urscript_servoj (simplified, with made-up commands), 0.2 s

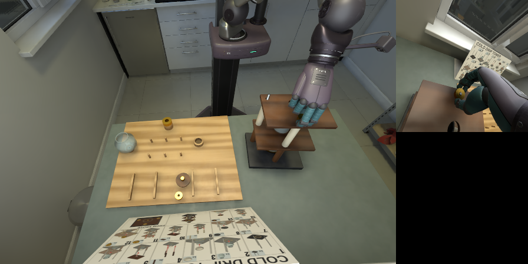R joints -48 43 -57 81 25 40 19, 661 88 279, -1 0 -100, 92 -39 -1, 20, tips 14 29 124, 23 64 125, 6 63 125, -10 43 56, -22 42 51. Torso joints 762. Base. Camera 957 -191 662, -58 -2 -82, 5 100 -5
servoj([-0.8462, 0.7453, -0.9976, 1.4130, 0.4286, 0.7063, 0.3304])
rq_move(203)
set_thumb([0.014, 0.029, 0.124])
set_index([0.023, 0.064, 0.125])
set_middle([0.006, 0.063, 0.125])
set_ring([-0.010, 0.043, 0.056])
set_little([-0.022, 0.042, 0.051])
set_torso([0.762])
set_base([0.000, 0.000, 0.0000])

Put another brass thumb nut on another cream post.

servoj([-0.9147, 1.0102, -1.2510, 1.1945, 0.4112, 1.1049, 0.9524])
rq_move(242)
set_thumb([0.016, 0.046, 0.119])
set_index([0.022, 0.055, 0.123])
set_middle([0.006, 0.055, 0.122])
set_ring([-0.010, 0.042, 0.056])
set_little([-0.021, 0.041, 0.052])
set_base([0.000, 0.000, 0.0003])
